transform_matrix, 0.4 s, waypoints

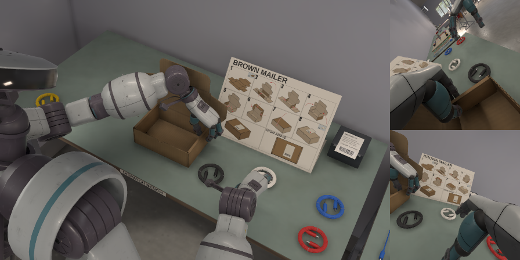R 558 -360 911, 23 20 -95, 96 -22 19, 118, tips 21 -11 152, 30 127 154, 6 127 155. L 745 -106 874, 15 0 -99, -6 100 -1, 19, tips 21 -31 153, 29 -70 155, 8 -72 154. Base. Camera -244 -621 2053, 60 34 -72, 53 -85 3
right matrix: 0.176 0.956 0.233 0.558 0.955 -0.224 0.197 -0.360 0.240 0.188 -0.952 0.911; gripper: 0.118; thumb: 0.021 -0.011 0.152; index: 0.030 0.127 0.154; middle: 0.006 0.127 0.155
left matrix: -0.987 -0.064 0.148 0.745 -0.066 0.998 -0.003 -0.106 -0.147 -0.012 -0.989 0.874; gripper: 0.019; thumb: 0.021 -0.031 0.153; index: 0.029 -0.070 0.155; middle: 0.008 -0.072 0.154
base: 0.000 0.000 0.000

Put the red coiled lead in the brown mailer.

right matrix: 0.280 0.951 0.131 0.576 0.951 -0.294 0.099 -0.466 0.133 0.097 -0.986 0.911; thumb: 0.021 -0.011 0.153; index: 0.030 0.127 0.155
left matrix: -0.974 -0.187 0.126 0.704 -0.188 0.982 0.002 -0.060 -0.124 -0.022 -0.992 0.934; gripper: 0.053; thumb: 0.021 -0.017 0.153; index: 0.029 -0.093 0.154; middle: 0.006 -0.093 0.155
